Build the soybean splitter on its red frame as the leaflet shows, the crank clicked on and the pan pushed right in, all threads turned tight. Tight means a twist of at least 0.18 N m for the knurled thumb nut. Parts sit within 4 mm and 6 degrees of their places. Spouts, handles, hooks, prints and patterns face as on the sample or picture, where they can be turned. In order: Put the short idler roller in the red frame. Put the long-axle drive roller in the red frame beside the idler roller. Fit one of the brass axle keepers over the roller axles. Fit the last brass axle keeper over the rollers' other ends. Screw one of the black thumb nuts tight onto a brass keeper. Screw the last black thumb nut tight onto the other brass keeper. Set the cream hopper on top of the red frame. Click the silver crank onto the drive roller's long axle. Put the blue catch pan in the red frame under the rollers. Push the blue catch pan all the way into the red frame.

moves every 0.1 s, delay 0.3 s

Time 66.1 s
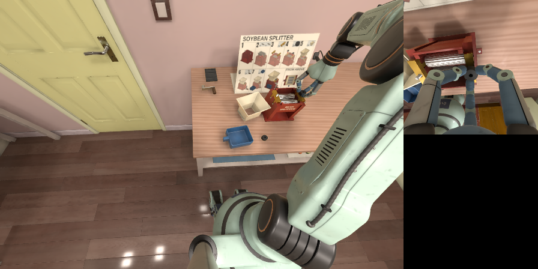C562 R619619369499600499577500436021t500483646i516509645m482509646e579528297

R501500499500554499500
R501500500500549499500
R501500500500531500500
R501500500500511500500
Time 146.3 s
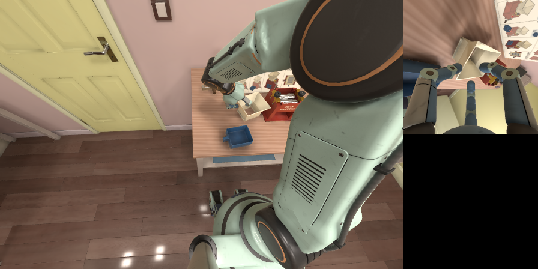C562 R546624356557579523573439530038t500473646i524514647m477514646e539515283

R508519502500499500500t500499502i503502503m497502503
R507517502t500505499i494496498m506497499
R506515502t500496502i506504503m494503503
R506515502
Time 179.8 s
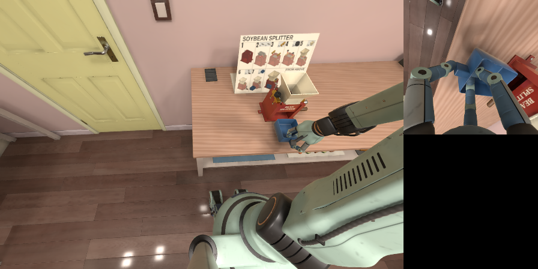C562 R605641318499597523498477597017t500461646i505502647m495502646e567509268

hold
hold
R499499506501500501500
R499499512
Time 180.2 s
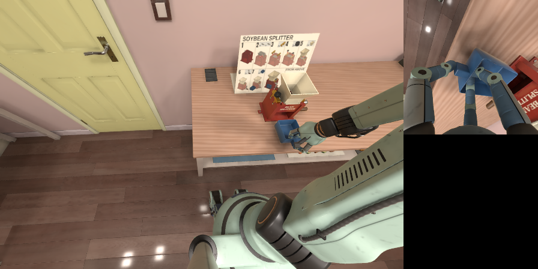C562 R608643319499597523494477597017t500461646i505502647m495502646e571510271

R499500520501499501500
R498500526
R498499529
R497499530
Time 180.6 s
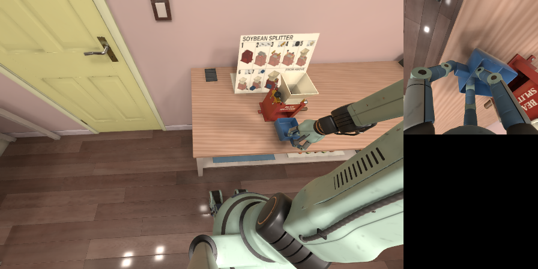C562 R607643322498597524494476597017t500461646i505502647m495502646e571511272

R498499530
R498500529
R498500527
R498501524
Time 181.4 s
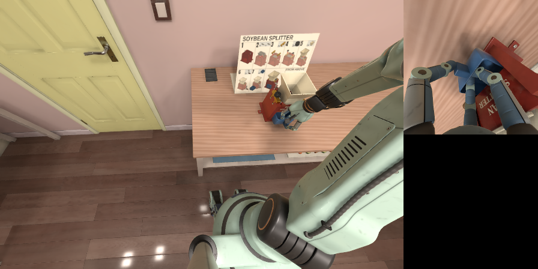C562 R605643346497597524493476597017t500461646i505502647m495502646e573517283

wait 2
Rt500502499i485493490m513494491
Rt500485499i504503500m497503500
Rt500482499
Rt500481498
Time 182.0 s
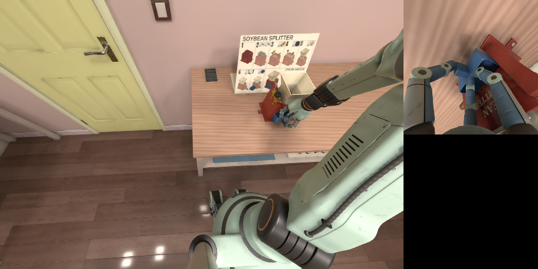C562 R605644348497597524493475597017t500461646i505502647m495502646e574518285

Rt500497500
Rt500507501
Rt500511502
hold
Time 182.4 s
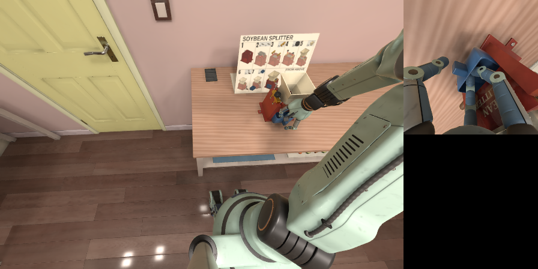C562 R605643348497597525493475597033t500444645i508504646m492504646e574518285

hold
Rt500502500
Rt500501500
hold
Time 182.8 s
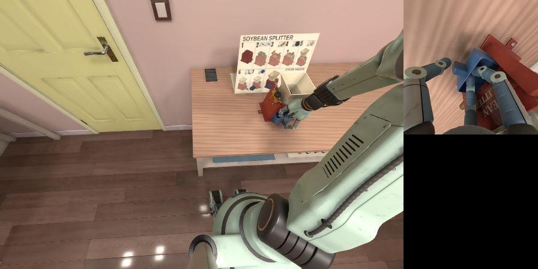C562 R605643348497597525493475597029t500452647i509504647m492504646e574518285

R500499500
R500495500502500500500
R501491500505500501500
R501486499507500501500
R501484498508500500500
R502487491506500500500
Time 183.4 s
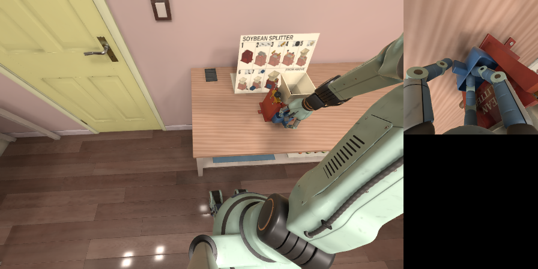C562 R605642348497596527493473596028t500453647i509504647m492504646e573517284

R502492482504500500500
R502497474
R502502471501500500500
R501509476
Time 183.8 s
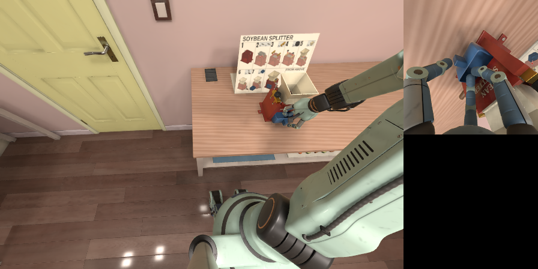C562 R606636346496593536493464593028t500453647i509504647m492504646e572514278

R501516483
R500521493
R500521503
R499513512
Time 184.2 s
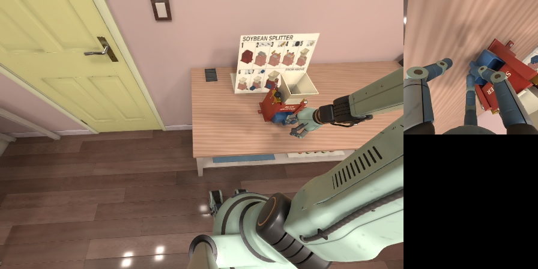C562 R607638335497592538493462592028t500453647i509504647m492504646e571511273

R499503516
R499500515
R499500514
R499499511
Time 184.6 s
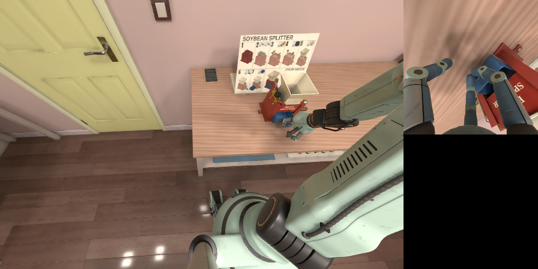C562 R606645337496593537493462592028t500453647i509504647m492504646e574514278

R500499507
Rm499501501
R500500502i499504501m499504501
Ri499507502m498506502
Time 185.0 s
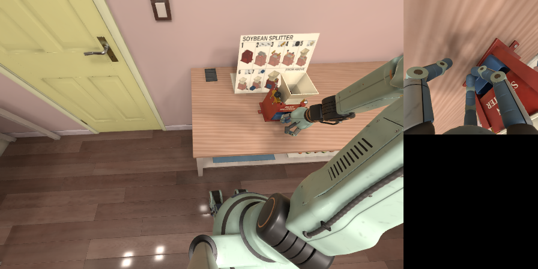C562 R606645342497593537493463593027t500453647i509503646m492503646e575516281

Ri499509502m498509503
R500499501i500507501m497505502
R501495497i500502500m500502500
R501489491t500499500i501499499m500499499
R501479482t500496500i504499500m498499499
R502468475t500486500i521511500m480511500
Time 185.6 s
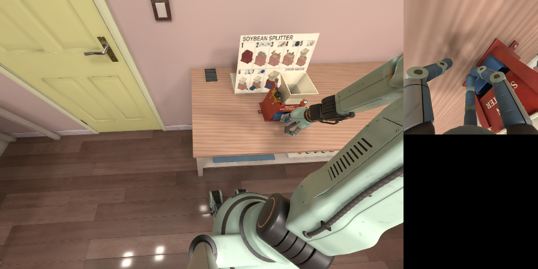C562 R606645342496593537493463593028t500453647i508504647m491504647e575516281

R502462474t500489500i528517501m472517501
R501462477t500496500
R501471484t500505500i514509500
R501482490t500508500
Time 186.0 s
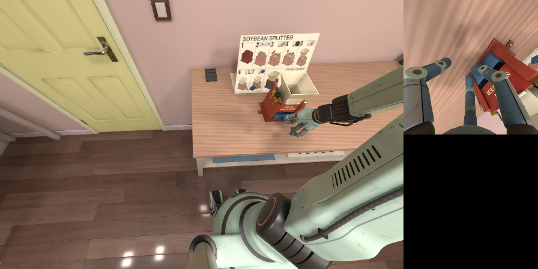C562 R607636335497593538493462592037t500448647i513506646m487506646e570511272

R501491495t500509500
Rt500509500m499501500
Rt500508500
Rt500505500
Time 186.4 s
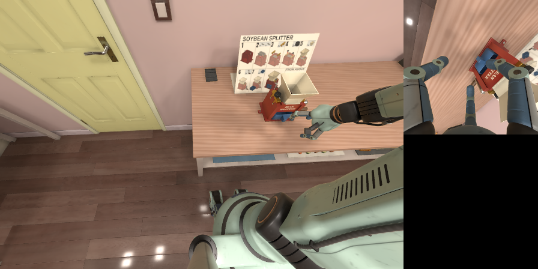C562 R607623328497593538493462592075t500447647i536520647m464520647e562506261

Ri500501500
hold
hold
hold
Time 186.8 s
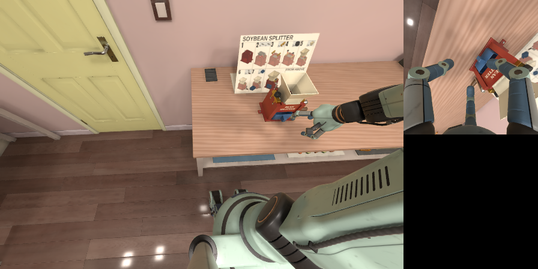C562 R607622327496593538493462592070t500456647i537521647m463521647e561506260

hold
hold
hold
hold
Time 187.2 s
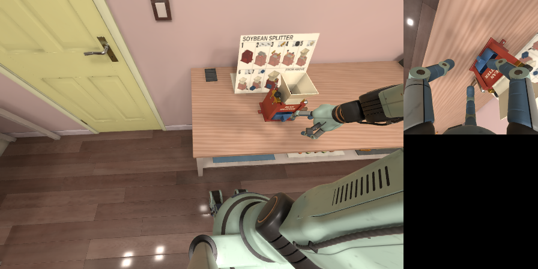C562 R607622327496593537493462592070t500457647i537522647m463521647e561506260

hold
hold
hold
hold
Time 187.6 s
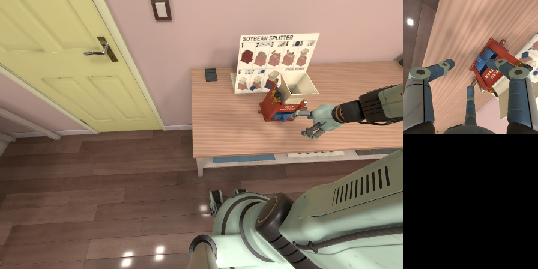C562 R607622327496593537493462592070t500457647i537522647m463521647e561506260

done
